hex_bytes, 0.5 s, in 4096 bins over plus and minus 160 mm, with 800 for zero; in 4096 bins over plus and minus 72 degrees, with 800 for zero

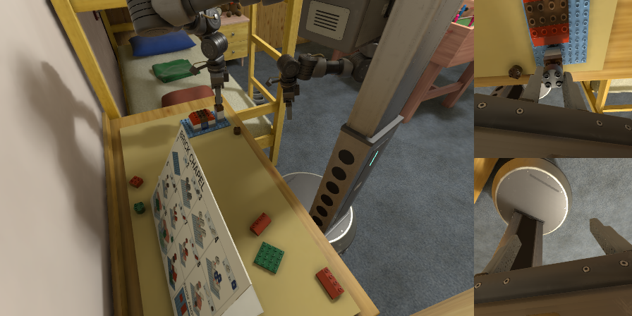R 234 644 931, 18 98 0, 14 -3 99, 110. L -82 538 857, 0 100 0, -10 0 99, 30. Base. Camera 665, -1 72 69, 100 1 0

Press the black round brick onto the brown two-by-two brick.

80080080080080080000080980885C800800800FFF800800800
